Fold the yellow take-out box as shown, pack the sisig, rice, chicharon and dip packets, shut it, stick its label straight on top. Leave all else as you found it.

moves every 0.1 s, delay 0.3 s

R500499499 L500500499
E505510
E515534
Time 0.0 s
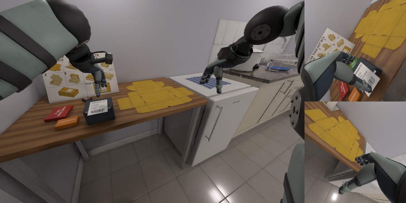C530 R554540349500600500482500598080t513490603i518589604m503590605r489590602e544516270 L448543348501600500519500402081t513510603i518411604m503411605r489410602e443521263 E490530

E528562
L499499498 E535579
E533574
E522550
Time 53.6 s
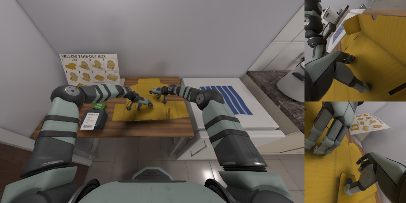C552 R501659388482596520417474550032t512508591i513569592m505537562r492534556e552581313 L485659359503600498402502482081t513506603i518411604m503409605r489410602e426572309 E500552

R530474501502500504500t500501500
R535481500503499505500t501501500
R536490501503499505500
R533493500502499504500t501499501i500502502
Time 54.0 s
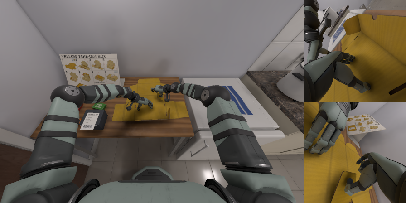C552 R506651388481596521418472549032t512508591i513569592m505537562r492534556e556575313 L485659359503600498402503482081t513506603i518411604m503409605r489410602e426572309 E500552

R524484493497497498500t500497504i500504504e517485495
R514471485492494491500t500498502i500502502 Lm500499501
R506469472489489489500t500496505i500503504
R502476464489486490500t500493507i500506507 Lm500499501
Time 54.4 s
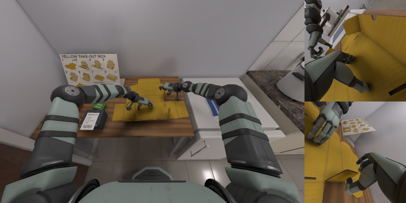C552 R520646387475594523419467547033t513508592i513571593m505537562r492534556e566573312 L485659359503600498402503482081t513507603i518411604m503410605r489410602e426573309 E500552

R501487475493490494500t501492509i500508509
Rt500494506 Lm500500501
Rt500498503
R500501501t500499501
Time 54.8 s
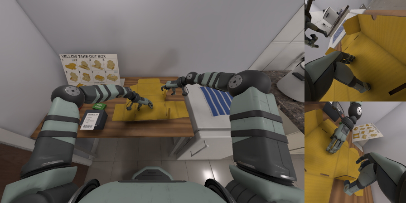C552 R524635375487599507408485536042t513502599i512578600m505537562r492534556e568556308 L485659359503600498402503482081t513507603i518411604m503409605r489410602e426573309 E500552

R500500500499500500500
Lm500500501
hold
hold
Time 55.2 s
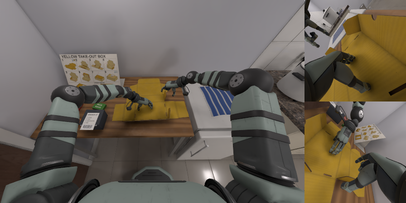C552 R524634374487599506407486535048t513498604i513581604m505537562r492534556e567554308 L485659359503600498402503482081t513507603i518411604m503410605r489410602e426573309 E500552

Lm500501501
R500501500
hold
hold
hold
hold
Lm500501502
hold
hold
Lm500502502
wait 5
L496498504498497503500
R497501498500499500500t500499501i500501501 L491483510498494502500
R483502485498491496500t500496501i500505501 L483467503500496500500t500503501e482481492
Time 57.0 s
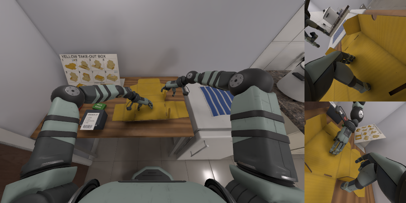C552 R524634374487599505407486535049t513497604i513581604m505537562r492534556e567555308 L485659359503600498402503482081t513507603i518411604m503410605r489410602e426573309 E500552

R467503470496484492500t500499501i500501501 L475457487502500499500t500504501m500500499
R459507465496483491500t500497500i500502500 L471455479503502498500
R461516469497486493500t500495499i500504499 L469459478503502497500t501501500m500499499
R468531479498492496500 L466474474502502497500t501501500m500499499
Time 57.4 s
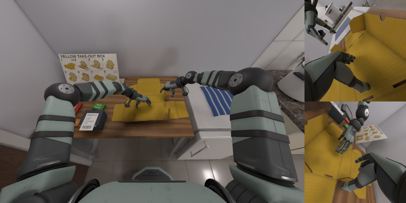C552 R520635370489599503405489530052t513496604i513583605m505537562r492534556e564553306 L481652359502600497403501477081t512507603i518411604m503411607r489410602e421567305 E500552

R476540488499497499500 L463490470500503498500
R487527494 L462497467499503499500
L462497465500503499500e466500468
R501499498 L466499461500502498500
